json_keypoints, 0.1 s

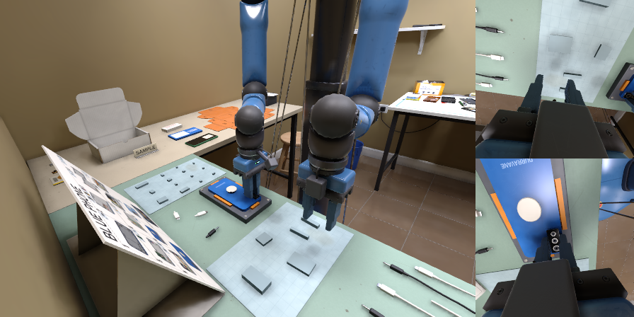R 411 49 843, 0 0 -100, -100 1 0, 19. L 450 282 903, 1 0 -100, 0 -100 0, 42. Base. Camera 834 442 1252, -61 -64 -46, -70 71 -6
{"right": {"points": [410.8, 49.7, 962.9, 430.1, 49.2, 842.8, 391.2, 49.4, 842.9]}, "left": {"points": [449.6, 281.6, 1023.0, 450.3, 250.9, 903.0, 450.5, 312.5, 903.0]}, "base": [0.0, 0.0, 0.000]}

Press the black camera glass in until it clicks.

{"right": {"points": [411.0, 49.7, 965.4, 420.9, 49.3, 845.4, 400.9, 49.4, 845.5]}, "left": {"points": [449.7, 281.7, 1022.9, 450.3, 250.9, 902.9, 450.6, 312.6, 902.9]}, "base": [0.0, -0.1, 0.000]}
